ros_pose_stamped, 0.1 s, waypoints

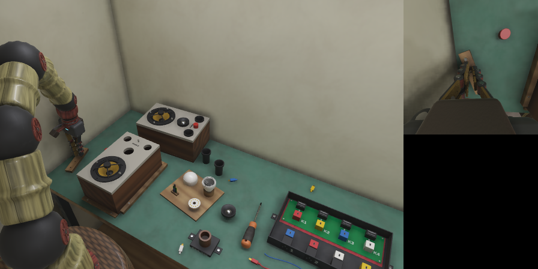R 423 528 37, -1 9 -100, 11 -99 -10, 7. Base. Camera -30 -477 954, 61 45 -65, 59 -81 0
pose: {position: {x: 0.4233, y: 0.5281, z: 0.0373}, orientation: {x: -0.997, y: -0.053, z: 0.005, w: 0.048}}
gripper: {position: 0.0073}
base: {forward: 0.0000, left: 0.0000, turn_left: 0.000}

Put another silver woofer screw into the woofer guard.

pose: {position: {x: 0.4235, y: 0.5273, z: 0.0458}, orientation: {x: -0.997, y: -0.053, z: 0.003, w: 0.049}}
gripper: {position: 0.0004}
base: {forward: -0.0001, left: -0.0001, turn_left: 0.000}
